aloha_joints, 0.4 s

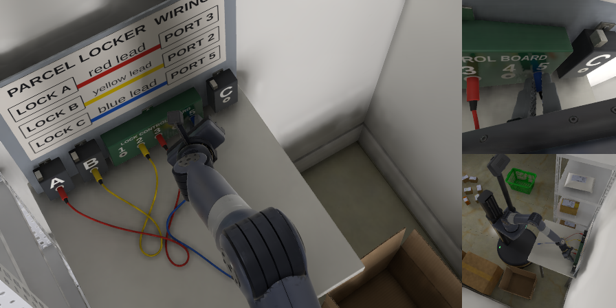R joints -8 61 70 88 -17 67, 764 38 909, 76 -19 -62, 19 -85 50, 11. Torso joints 535. Camera 113 162 2192, 40 -12 -91, -31 -95 -1
[-0.148, 1.069, 1.217, 1.543, -0.304, 1.167, 0.10, 0.535]

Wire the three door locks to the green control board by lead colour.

[-0.148, 1.067, 1.225, 1.525, -0.305, 1.185, 0.20, 0.535]
